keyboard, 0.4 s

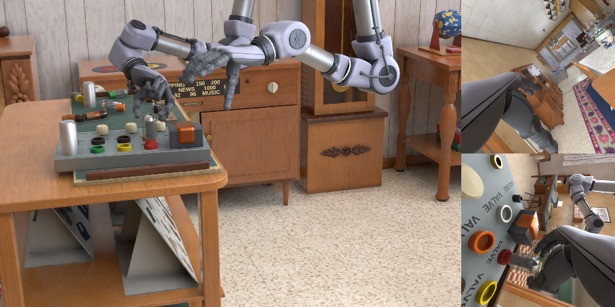R -215 439 1692, -13 59 -79, 99 1 -16, 46, tips 13 16 124, 23 77 125, 5 78 125, -12 41 58, -28 39 52. L -58 323 1429, -50 80 -32, 73 59 34, 96, tips 15 12 123, 26 -105 124, 5 -106 125, -16 -106 122, -40 -102 103. Base. Camera 573, -1 31 95, 100 2 0

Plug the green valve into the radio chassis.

R> a6 r43 w23 i5 e8 l3 x5 thumb 1 6 0 index 0 -5 0 middle 0 -6 0 ring 0 -1 5 little 0 -1 3
